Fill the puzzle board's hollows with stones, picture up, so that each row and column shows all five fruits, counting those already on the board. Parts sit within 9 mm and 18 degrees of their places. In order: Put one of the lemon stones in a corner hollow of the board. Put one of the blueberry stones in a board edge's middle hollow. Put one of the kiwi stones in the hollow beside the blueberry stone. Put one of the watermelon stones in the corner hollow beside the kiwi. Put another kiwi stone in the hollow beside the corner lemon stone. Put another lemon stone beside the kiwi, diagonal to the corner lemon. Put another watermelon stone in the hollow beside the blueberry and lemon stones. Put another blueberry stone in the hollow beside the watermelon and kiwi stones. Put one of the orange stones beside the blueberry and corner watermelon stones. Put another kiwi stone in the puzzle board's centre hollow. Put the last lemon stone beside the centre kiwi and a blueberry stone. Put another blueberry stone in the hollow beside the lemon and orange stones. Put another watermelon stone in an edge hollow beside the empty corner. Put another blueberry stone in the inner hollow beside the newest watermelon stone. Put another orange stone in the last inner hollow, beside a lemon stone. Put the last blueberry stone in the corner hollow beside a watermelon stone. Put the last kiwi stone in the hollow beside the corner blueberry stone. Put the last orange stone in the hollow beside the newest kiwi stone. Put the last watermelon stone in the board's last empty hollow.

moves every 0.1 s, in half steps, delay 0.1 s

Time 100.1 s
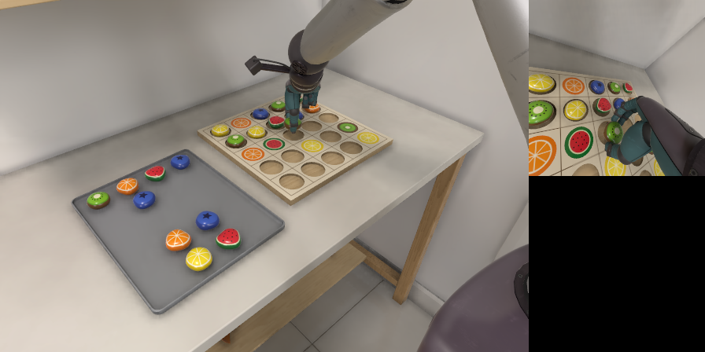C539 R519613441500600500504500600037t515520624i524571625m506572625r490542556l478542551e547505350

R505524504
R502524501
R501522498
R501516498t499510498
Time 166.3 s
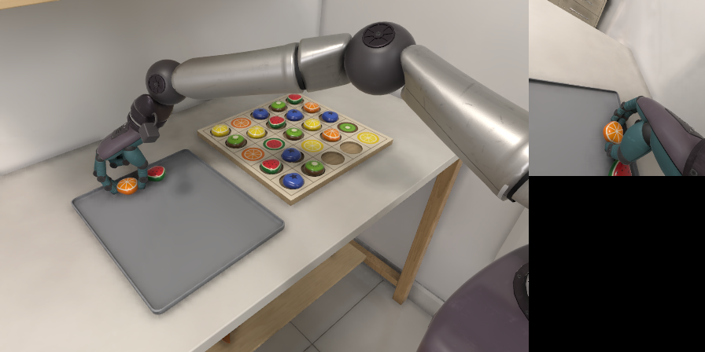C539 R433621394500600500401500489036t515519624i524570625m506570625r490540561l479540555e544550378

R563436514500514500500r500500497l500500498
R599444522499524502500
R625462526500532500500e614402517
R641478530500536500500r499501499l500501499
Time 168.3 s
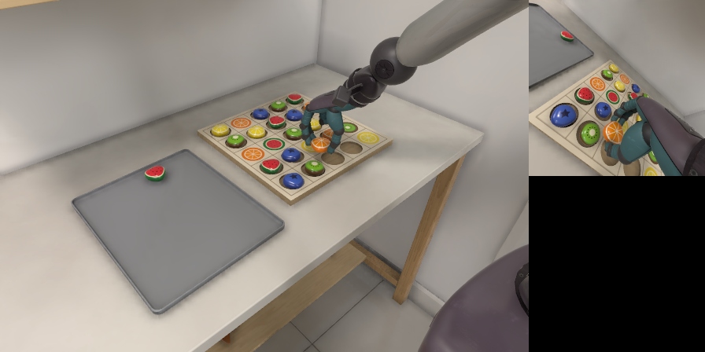C539 R535612417499600500430499572036t515520624i524570625m506570625r490543556l478542551e601497357

R534516507500508500500
R516520502501504498500
R506524500
R501526498
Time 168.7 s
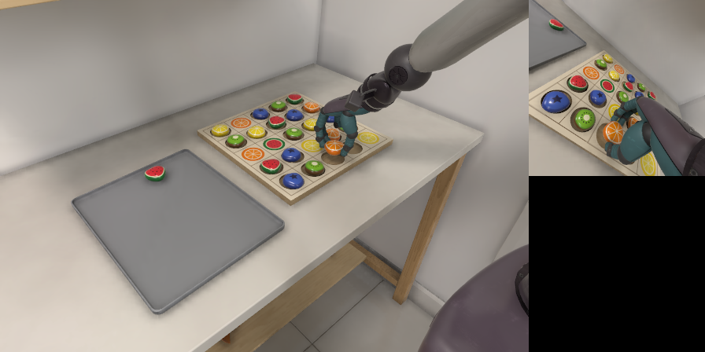C539 R540616418499600500433499574036t515520624i524570625m506570625r490543556l478542551e600497357

R501522498
R501516498
R501510498
hold
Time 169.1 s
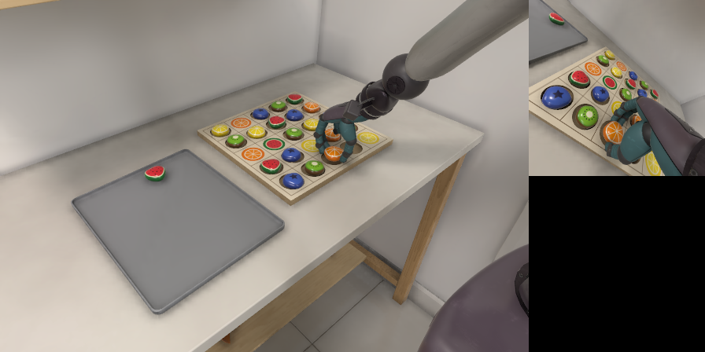C539 R540619418500600500433499574036t515520624i524570625m506570625r490543556l478542551e598498359

hold
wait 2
Rt501506499i499497499m500497499
R502494501t500501500i500499500m500499500
R502486501t500498500i500502500m500502500
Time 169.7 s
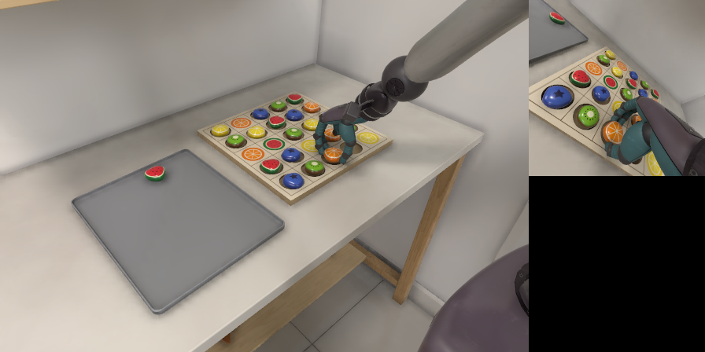C539 R539619418500600501433499574036t515519624i524570625m506570625r490543556l478542551e597498359

R498476499t500496500i500504500m500505500
R478466496500494500500t500491500i500512500m500512500r500499502l500499501
R450458491500486500500t500494500m500510500r500497503l501497503
R415462486500476500500i500506500m500506500r500498506l500498505e517516517
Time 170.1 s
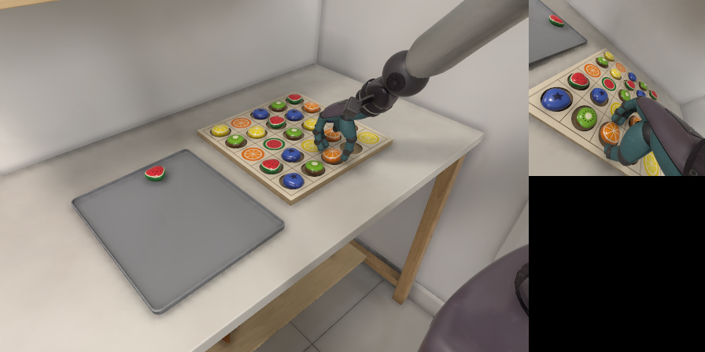C539 R538616418500600501432499573052t515512624i524579625m506579625r490542557l478541552e599497358

R389470481500468500500m500501500r500499504l500499503e506530535
R370482480499462502500l500500502e490542552
R364488480499460502500r500500502l501500502e476548559
R360494479499458502500e466556564
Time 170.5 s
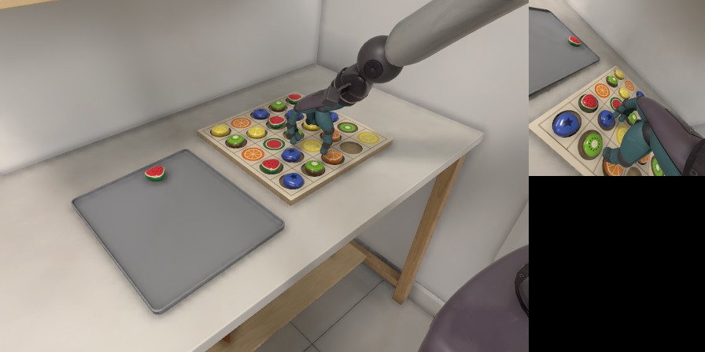C539 R520611415500600500420500560056t515511624i524582625m506582625r490540562l478539556e598502364

R361496477500460500500r500500502e459564565
R361498477500460500500r500500502l500500502e452570565
R361498477500460500500r500500502
R362498479501460503500r500500502l500500502
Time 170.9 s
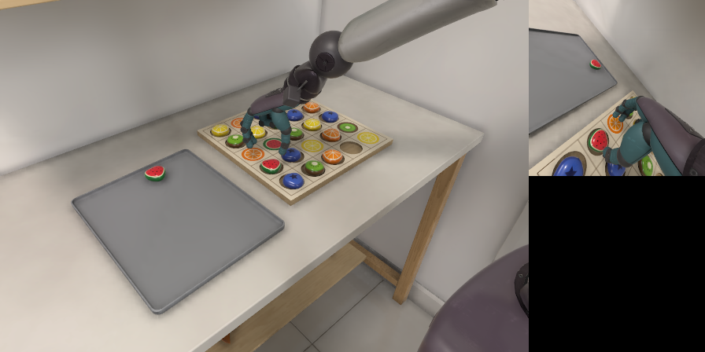C539 R500611412500600500410500543056t515511624i524582625m506582625r490540564l479539558e593510372

R362498479501460503500
R362498479501460503500
R360498479500460500500
R361502477500460500500
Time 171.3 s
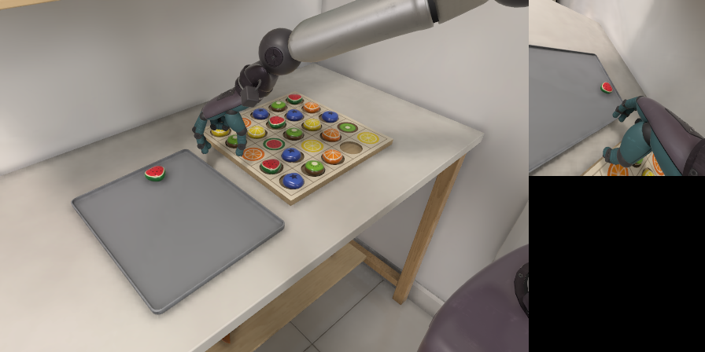C539 R474610409499600500402499518056t515511624i524582625m506582625r490540566l479539560e578527383

R364504478500460500500
R376510481501464503500
R395514484501468503500
R425518487501478503500
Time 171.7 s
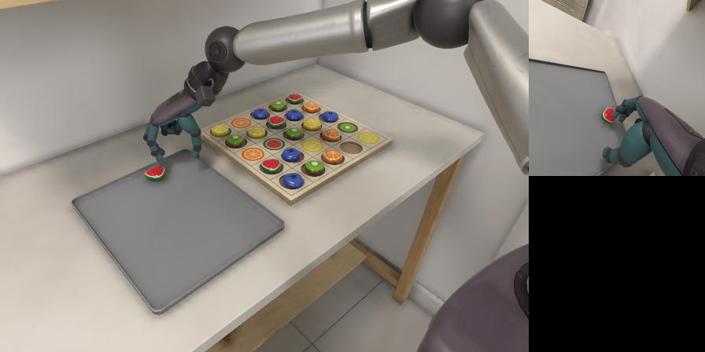C539 R455611406500600500400500499056t515511624i524582625m506582625r490540566l479539560e565538385

R456520491500486500500
R480514496
hold
hold
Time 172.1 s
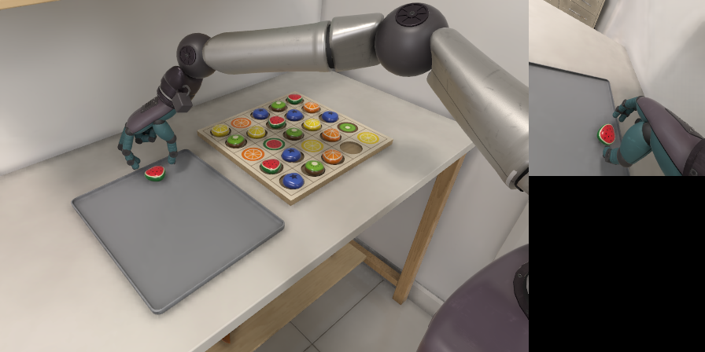C539 R444615404500600499401500488056t515511624i524582625m506582625r490540566l479539560e554547383

hold
R503498499
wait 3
R504496500
hold
hold
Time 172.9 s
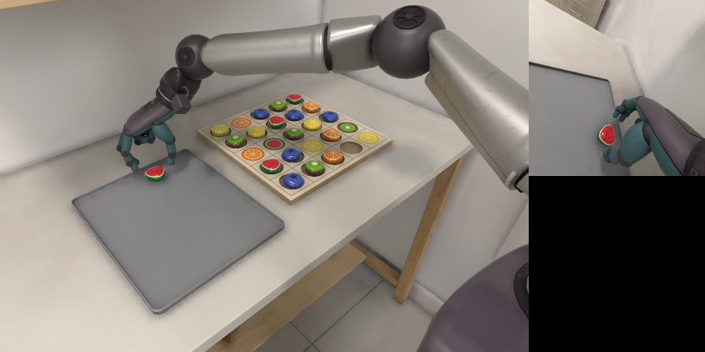C539 R444615404500600500401500488056t515511624i524582625m506582625r490540566l479539560e554547383

hold
R502518501e503520503
R504538501
R504546501
R502538501
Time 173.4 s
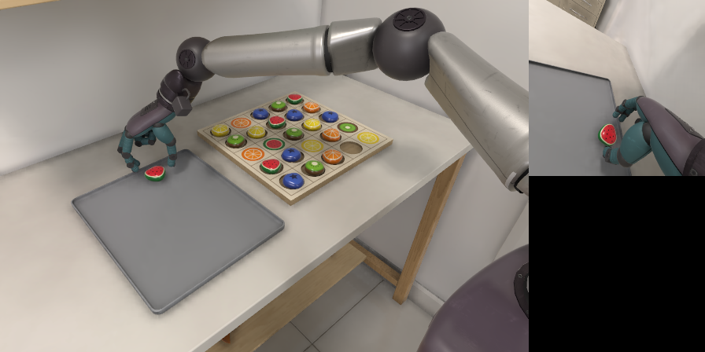C539 R444618405500600500401500488056t515511624i524582625m506582625r490540566l479539560e554550384

R503522499
hold
hold
hold
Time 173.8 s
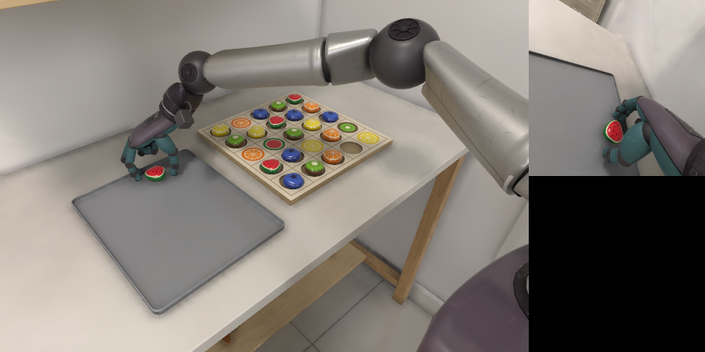C539 R444622405500600500401500488056t515511624i524582625m506582625r490540566l479539560e554551384

hold
Rt500506500i499494500m500494500
Rt500512500i499488500m500488500
Rt500512500i500488500m500488500
Rt500502500i500499500m500499500
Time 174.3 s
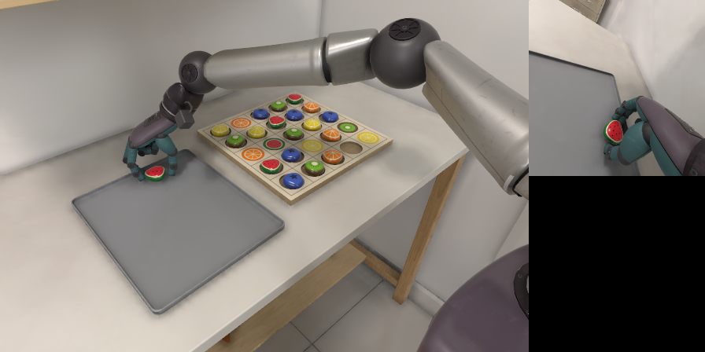C539 R445622405500600500401500488041t515518624i523574626m506574625r490540566l479539560e554551384

Rt501506499i500499499m500500499r500500499l500500499
Rt501510499i499497499m500498499r500500497l501500497
R501498498t501510498i499495499m500496499
R501488498501500503500t501511498i499493499m500495499r500500497l501501497
R504476500m500494499r500500497l501501497
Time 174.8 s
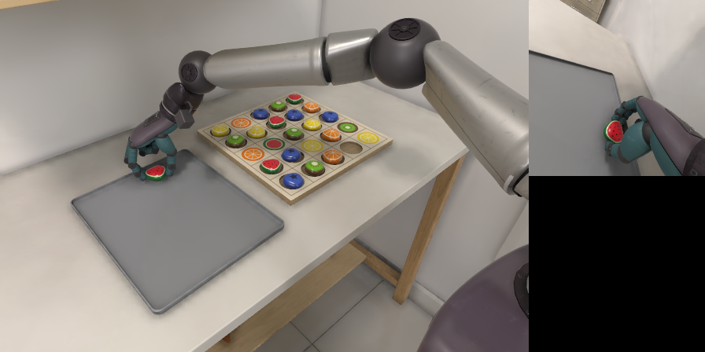C539 R445622405500600500401500488037t515521624i523573625m506573625r490540563l479539557e554551384

R520454504501508503500t500506499i500495499m500496499r500500497
R540438507500516500500r500500497l500500498
R566440513500530500500t500507499r500500497l500500498
R588454518500540500500i499496500
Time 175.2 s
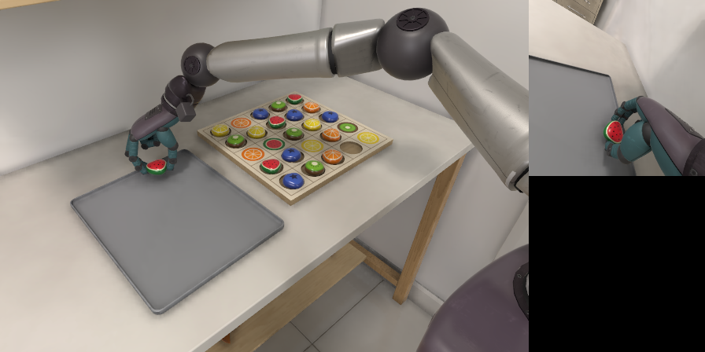C539 R448616405499600500400499493037t515520624i524571625m506572625r491540559l479540554e559543384

R603472522500548500500
R610484522500550500500t500509499r499501499l500501499e577402479
R613490524498550499500t500510498i500495499m500496499
R611494523498550499500t501511498i500494499r500501499l500501499
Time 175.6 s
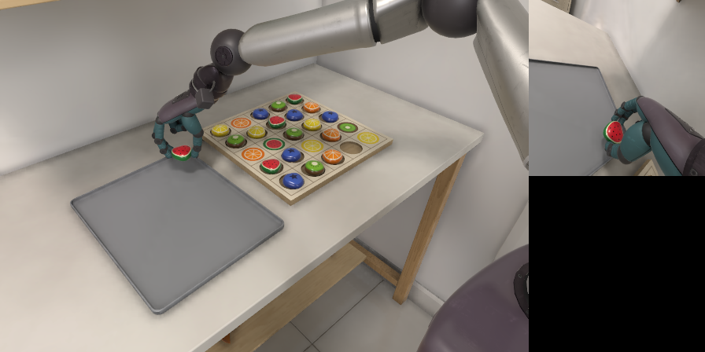C539 R464611409499600501402499519037t515520624i523572626m506572625r490541558l479540552e572526381

R611496523498550499500m500495499r500501499l500501499
R610498522500550500500
R610500522500550500500t500507499i499497499m500497499r500501499
R611500523500550500500r500501499
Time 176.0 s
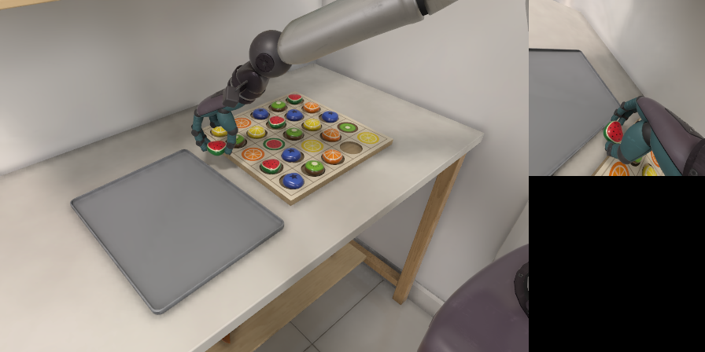C539 R481611413499600500411499546036t515521624i524571625m506572625r490542557l478542551e577511372

R611498523500550500500
R610498522500550500500
R610498522500550500500
R610498522500552500500
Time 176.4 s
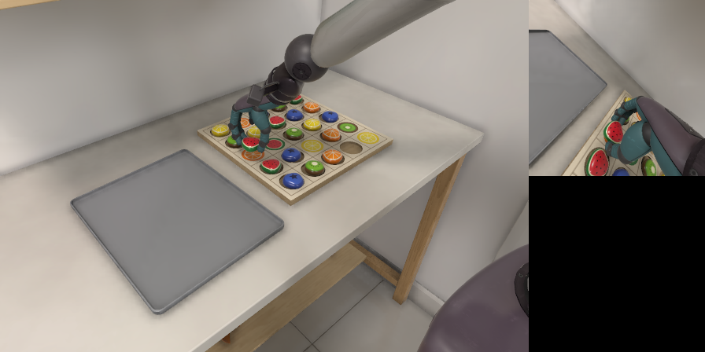C539 R497611416499600500425499566037t515520624i524572625m506572625r490542556l478542551e576502363

R611498523501552498500
R609496524501550498500
R609496524501550498500t501509498i499495499m500496499
R609496524500550500500t501511498m500495499
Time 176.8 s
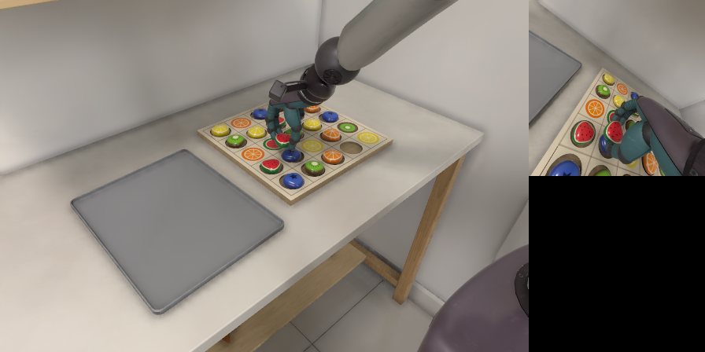C539 R515611420499600500447499585037t515520624i524572625m506572625r490542556l478542551e570495351

R610498522500550500500t501509498m500496499
R610500522500550500500t501508499i500496499
R610502522501550498500t500507499m500497499
R606504521501548498500t500508499m500496499
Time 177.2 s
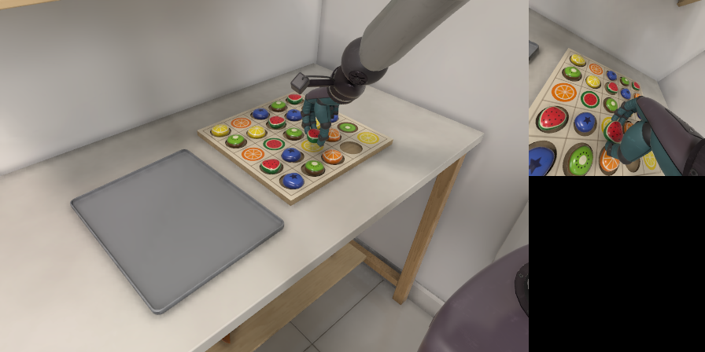C539 R532611424499600500473499596036t515521624i524571625m506572625r490542556l478542551e565492344

R593506520501542498500i499496500
R578510516500536500500
R556512511500526500500
R538514507500518500500
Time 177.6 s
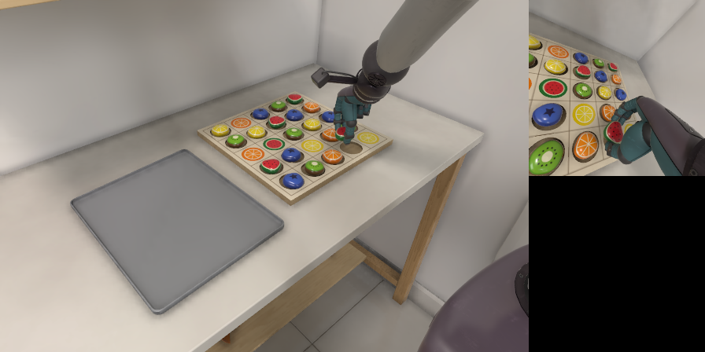C539 R548612427500600501498499600037t515520624i524571625m506572625r490542556l478542551e561493343

R520518504
R511522500
R503524499
R501524498
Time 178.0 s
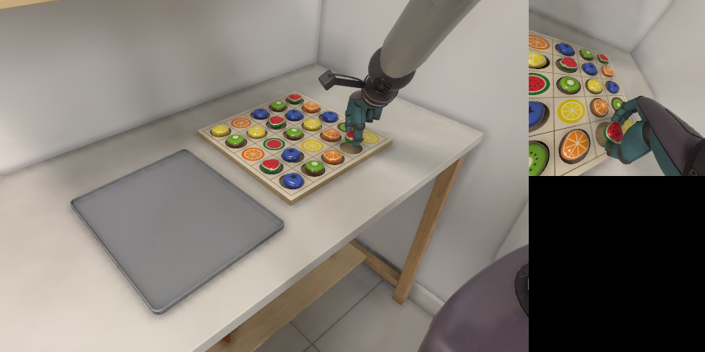C539 R552615428499600501505499600037t515520624i524571626m506572625r490542556l478542551e556496344

R502520501
R500514500
hold
hold
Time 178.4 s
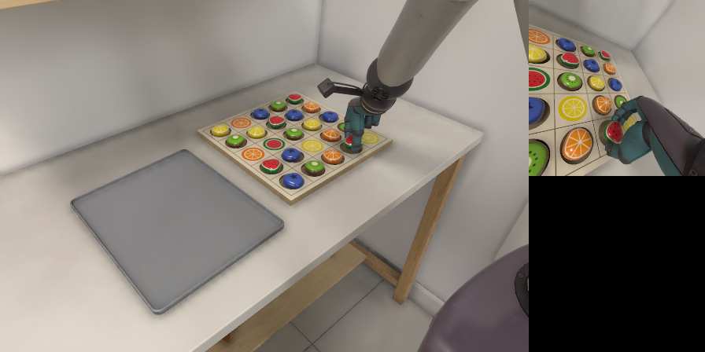C539 R552619428500600501505499600037t515520624i524571626m506572625r490542556l478542551e554498345

R503500499
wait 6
R501500498
hold
hold
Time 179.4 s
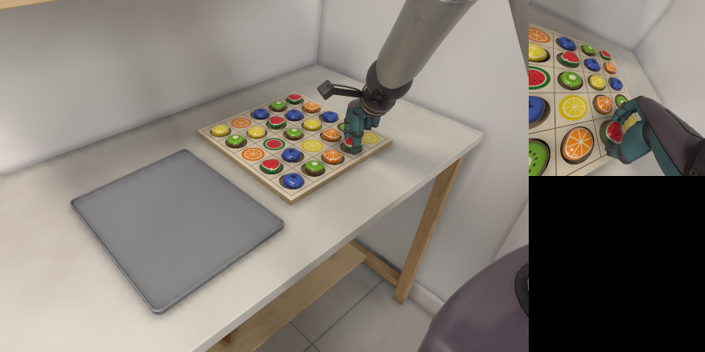C539 R552619428500600501505499600037t515520624i524571626m506572625r490542556l478542551e553498346

hold
Rt501506499i500497499m500498499
R503494499t500502500i500499500m500499500
R503488499t500499500i500501500m500501500
R504476500t500497500i500503500m500503500
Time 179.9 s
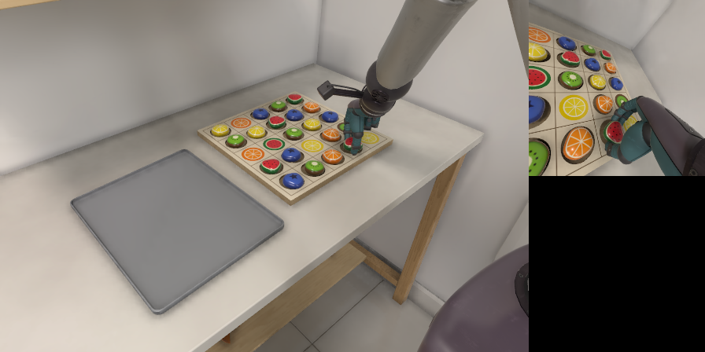C539 R552619428500600501505499600037t515520624i524572625m506572625r490542556l478542551e553498345

R514458497t500495500i500505500m500505500
R529440492t500484500i500517500m500516500r500500503l500498504e574458478
R560432485i500516500m500515500r500499504l500499503
R588430479m500511500r500500505l501498506
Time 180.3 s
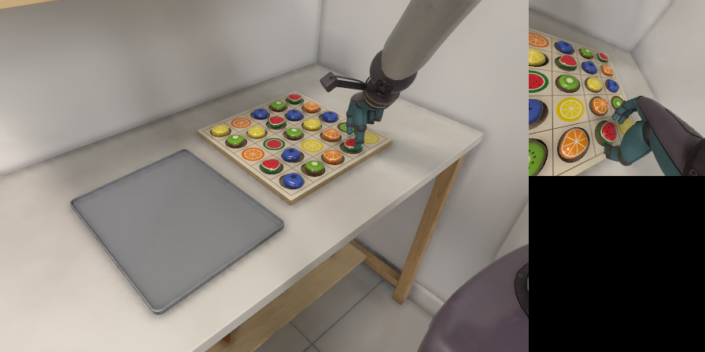C539 R555612428500600501505499600060t515509625i524584626m506584625r490542558l478540553e563492342

R609436475r500499504
R617442471r500500503l500499504
R610452473l500500502
R598460477r500500502l500500502
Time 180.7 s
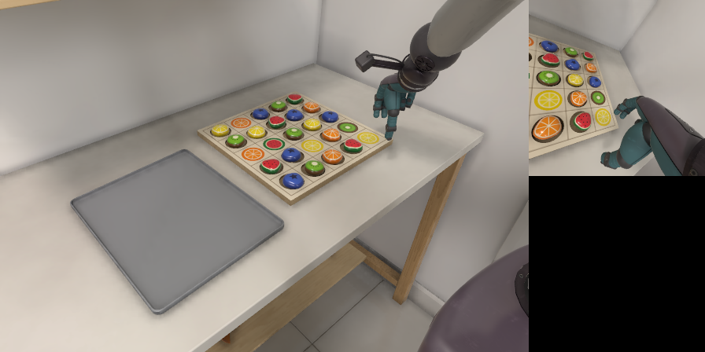C539 R572602424500600501505499600073t515503624i524590625m506591625r490542563l478539558e582485335

R574472482
R552480488
R529490492r500499501
hold
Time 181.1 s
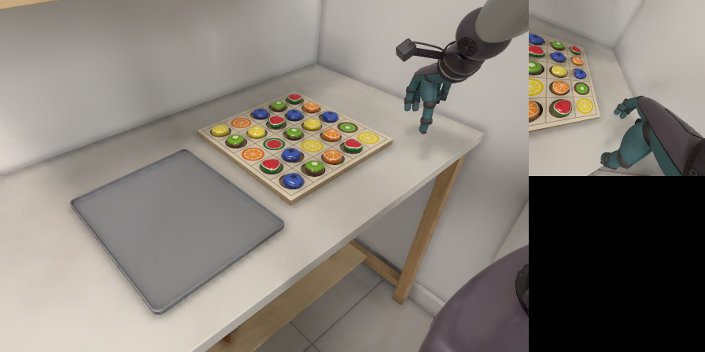C539 R583598421500600501505499600073t515502624i524590625m506591625r490541565l478539560e591483331

Rr500499501
hold
hold
hold
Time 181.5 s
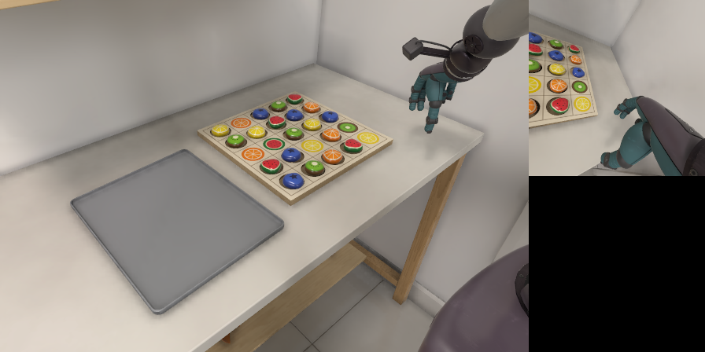C539 R584597421500600501505499600073t515502624i524590625m506591625r490540566l479539560e592483331

hold
hold
hold
hold
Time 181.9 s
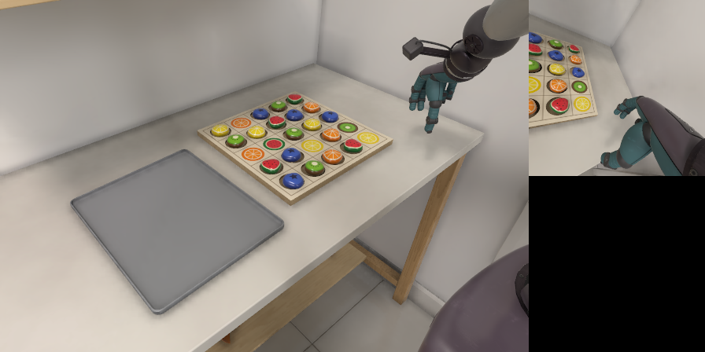C539 R584597421500600501505499600073t515502624i524590625m506591625r490540566l479539560e592483331

hold
hold
hold
hold
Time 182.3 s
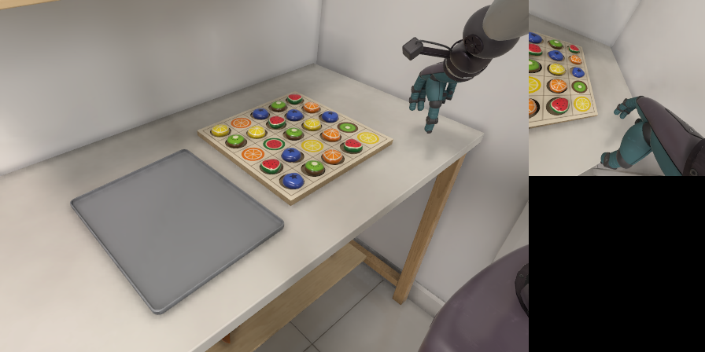C539 R584597421500600501505499600073t515502624i524590625m506591625r490540566l479539560e592483331

done
